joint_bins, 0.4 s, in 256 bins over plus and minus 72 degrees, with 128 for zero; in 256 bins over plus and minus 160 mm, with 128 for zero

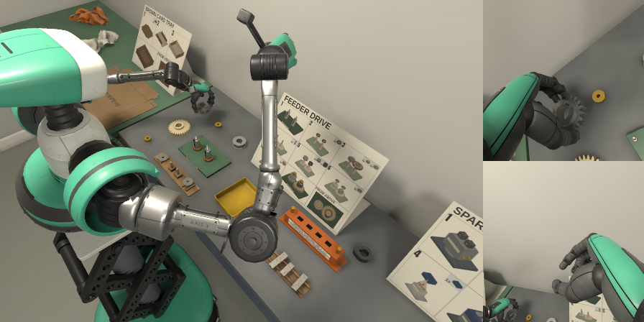R joints 76 57 -28 109 -94 70 -117, 493 -157 516, 17 77 -62, 98 -5 20, 10, tips 15 29 124, 15 64 125, 6 44 74, -10 41 66, -21 39 59. L joints 48 55 -51 110 40 -71 47, 529 224 99, 1 0 -100, -100 0 -1, 54, tips 16 -11 125, 25 -79 125, 5 -79 125, -10 -43 56, -22 -42 51. Torso joints 320. Base. Camera -29 -687 938, 43 51 -75, 76 -65 0

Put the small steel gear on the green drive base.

128 128 128 128 128 128 128 25 128 128 128 128 128 128 128 128 128 128 128 128 128 128 128 130 137 125 130 171 149 62 103 128 128 128 128 128 128 128 128 128 128 128 128 128 128 128 127 128 128 128
